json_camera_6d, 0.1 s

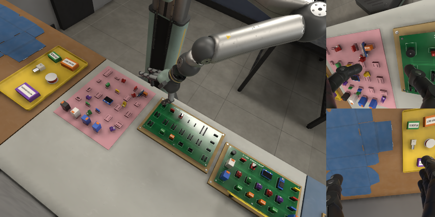R -667 -461 658, -13 53 84, 82 54 -21, 126, tips 0 -75 145, 23 74 147, 0 74 147, -23 74 147. L -24 -69 799, -45 30 84, 55 84 -1, 70, tips 0 50 145, 23 -100 132, 0 -37 139, -23 -100 131. Base. Camera 728, 13 -53 -84
{"right": {"position": [-0.667, -0.461, 0.658], "rotation": [0.562, -0.656, 0.504, 0.816, 0.537, -0.212], "gripper": 0.126, "thumb": [0.000, -0.075, 0.145], "index": [0.023, 0.074, 0.147], "middle": [0.000, 0.074, 0.147], "ring": [-0.023, 0.074, 0.147]}, "left": {"position": [-0.024, -0.069, 0.799], "rotation": [0.704, -0.456, 0.544, 0.549, 0.836, -0.008], "gripper": 0.070, "thumb": [0.000, 0.050, 0.145], "index": [0.023, -0.100, 0.132], "middle": [0.000, -0.037, 0.139], "ring": [-0.023, -0.100, 0.131]}, "base": [0.000, 0.000, 0.000]}

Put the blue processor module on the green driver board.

{"right": {"position": [-0.667, -0.461, 0.658], "rotation": [0.562, -0.656, 0.503, 0.816, 0.537, -0.213], "gripper": 0.126, "thumb": [0.000, -0.075, 0.145], "index": [0.023, 0.074, 0.147], "middle": [0.000, 0.074, 0.147], "ring": [-0.023, 0.074, 0.147]}, "left": {"position": [-0.052, -0.085, 0.811], "rotation": [0.852, -0.117, 0.510, 0.227, 0.961, -0.160], "gripper": 0.059, "thumb": [0.000, 0.041, 0.138], "index": [0.023, -0.103, 0.128], "middle": [0.000, -0.034, 0.134], "ring": [-0.023, -0.102, 0.129]}, "base": [0.000, 0.000, 0.000]}
